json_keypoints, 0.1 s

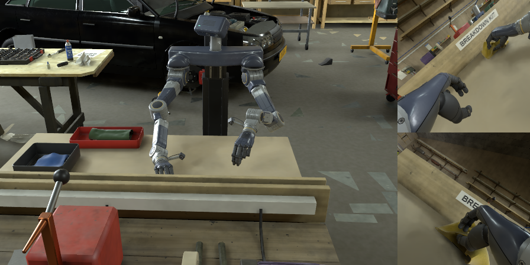R 857 -174 853, 76 22 -62, 59 17 79, 12, tips 16 33 124, 23 60 126, 6 60 125, -10 40 66, -21 39 59. L 699 109 888, 32 -13 -94, -87 34 -34, 30, tips 15 -24 124, 24 -69 125, 6 -69 125, -10 -40 66, -22 -39 60. Base. Camera 2216 21 1744, -90 -5 -43, -5 100 -1
{"right": {"points": [766.7, -200.4, 926.6, 848.1, -177.1, 840.1, 866.9, -171.6, 865.0], "thumb": [15.5, 33.0, 124.5], "index": [23.4, 59.8, 125.6], "middle": [6.4, 59.7, 125.3], "ring": [-9.5, 40.3, 66.3], "little": [-21.5, 39.2, 59.3]}, "left": {"points": [661.1, 124.8, 1000.9, 677.7, 117.9, 879.6, 721.2, 100.8, 896.8], "thumb": [14.7, -24.2, 123.9], "index": [24.0, -68.8, 124.8], "middle": [5.9, -69.2, 125.2], "ring": [-9.6, -40.0, 66.4], "little": [-21.6, -38.8, 59.8]}, "base": [0.0, 0.0, 0.000]}

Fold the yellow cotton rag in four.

{"right": {"points": [764.9, -200.5, 924.4, 848.9, -176.4, 841.4, 862.2, -172.5, 859.0], "thumb": [15.0, 38.0, 124.5], "index": [23.4, 53.8, 125.6], "middle": [6.4, 54.7, 125.3], "ring": [-9.6, 40.3, 66.4], "little": [-21.3, 39.3, 59.3]}, "left": {"points": [661.2, 124.6, 1000.9, 677.7, 117.8, 879.6, 721.2, 100.8, 896.7], "thumb": [14.8, -24.0, 123.9], "ring": [-9.6, -40.1, 66.4], "little": [-21.4, -38.7, 59.8]}, "base": [0.0, -0.1, 0.000]}
